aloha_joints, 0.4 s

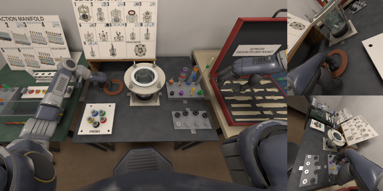R joints 91 72 -49 108 111 -105 -34, 322 -342 239, -1 0 -100, 56 83 0, 36, tips 15 22 124, 23 72 126, 6 72 125, -10 40 66, -22 39 60. L joints 42 51 -56 64 75 -82 -67, 549 208 -10, -1 0 -100, -28 96 0, 34, tips 15 -23 124, 24 -72 125, 6 -72 125, -10 -40 66, -22 -39 59. Torso joints 498. Base. Camera 102 -6 570, 53 -4 -84, -8 -100 0
[0.725, 0.896, -0.981, 1.119, 1.310, -1.431, -1.169, 0.35, 0.015, -0.023, 0.124, 0.024, -0.072, 0.125, 0.006, -0.072, 0.125, -0.010, -0.040, 0.066, -0.022, -0.039, 0.059, 1.594, 1.258, -0.854, 1.891, 1.929, -1.840, -0.596, 0.37, 0.015, 0.022, 0.124, 0.023, 0.072, 0.126, 0.006, 0.072, 0.125, -0.010, 0.040, 0.066, -0.022, 0.039, 0.060, 0.498, 0.000, 0.000, 0.000]

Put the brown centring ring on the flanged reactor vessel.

[0.724, 0.885, -0.982, 1.107, 1.303, -1.420, -1.185, 0.23, 0.015, -0.028, 0.124, 0.024, -0.065, 0.125, 0.006, -0.064, 0.125, -0.011, -0.040, 0.066, -0.021, -0.039, 0.059, 1.595, 1.257, -0.854, 1.891, 1.929, -1.840, -0.596, 0.37, 0.015, 0.021, 0.124, 0.023, 0.072, 0.126, 0.006, 0.072, 0.125, -0.010, 0.040, 0.066, -0.021, 0.039, 0.060, 0.498, 0.000, 0.000, 0.000]
